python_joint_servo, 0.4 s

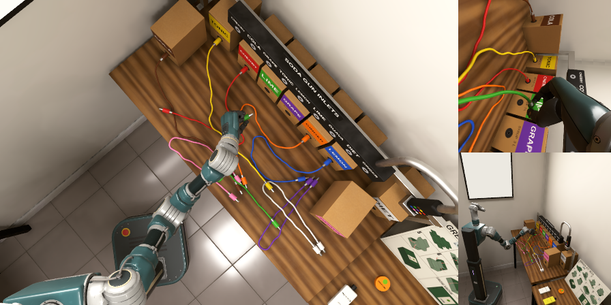R joints 30 15 47 100 12 -77 -87, 522 -581 154, 25 -70 -66, 94 33 1, 3, tips 16 34 124, 16 60 125, 6 45 63, -10 43 55, -22 42 50. Torso joints 729. Base. Camera 315 -487 1338, 8 -2 -100, -16 -99 1
arm.servo_j([0.522, 0.266, 0.818, 1.740, 0.213, -1.351, -1.513])
arm.gripper.move(0.003)
arm.move_thumb(0.016, 0.034, 0.124)
arm.move_index(0.016, 0.060, 0.125)
arm.move_middle(0.006, 0.045, 0.063)
arm.move_ring(-0.010, 0.043, 0.055)
arm.move_little(-0.022, 0.042, 0.050)
torso.move(0.729)
base.move(0.000, 0.000, 0.000)

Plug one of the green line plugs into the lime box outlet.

arm.servo_j([0.628, 0.415, 0.785, 1.257, 0.418, -1.179, -1.734])
arm.gripper.move(0.000)
arm.move_thumb(0.021, 0.067, 0.108)
arm.move_index(0.023, 0.027, 0.107)
arm.move_little(-0.021, 0.042, 0.050)
